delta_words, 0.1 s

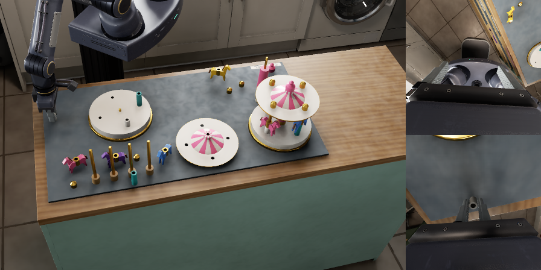R -429 1242 1109, 0 100 1, 6 1 -100, 19. L 69 853 1594, 0 100 0, -43 0 -90, 110. Base. Camera 1276, 4 76 64, 100 -6 0

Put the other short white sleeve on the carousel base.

R right 0 close 19 L right 0 tipaway 0 B500500500
